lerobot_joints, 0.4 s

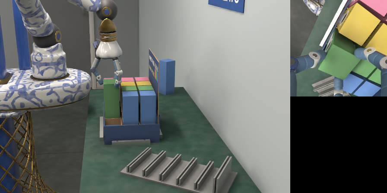R joints -63 -42 -93 126 -46 61 -1, 293 -249 210, 3 5 -100, 100 -5 3, 58, tips 0 -33 146, 34 20 146, -34 20 147. Torso joints 581. Base. Camera 195 -1552 569, 16 94 -31, 99 -17 0
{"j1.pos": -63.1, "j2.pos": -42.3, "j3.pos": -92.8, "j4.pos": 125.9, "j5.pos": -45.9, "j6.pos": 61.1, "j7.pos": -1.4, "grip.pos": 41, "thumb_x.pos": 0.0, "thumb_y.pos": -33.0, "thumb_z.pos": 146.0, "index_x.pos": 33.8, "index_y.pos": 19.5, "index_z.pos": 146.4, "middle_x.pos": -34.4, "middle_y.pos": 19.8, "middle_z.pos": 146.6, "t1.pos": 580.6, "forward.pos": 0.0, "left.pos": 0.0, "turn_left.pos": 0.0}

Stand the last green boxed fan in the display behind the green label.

{"j1.pos": -67.6, "j2.pos": -43.0, "j3.pos": -98.6, "j4.pos": 127.6, "j5.pos": -49.6, "j6.pos": 57.2, "j7.pos": 1.7, "grip.pos": 31, "thumb_x.pos": 0.0, "thumb_y.pos": -29.0, "thumb_z.pos": 145.0, "index_x.pos": 19.8, "index_y.pos": 15.7, "index_z.pos": 143.3, "middle_x.pos": -20.6, "middle_y.pos": 16.4, "middle_z.pos": 143.6, "t1.pos": 580.7, "forward.pos": -0.1, "left.pos": 0.1, "turn_left.pos": 0.0}
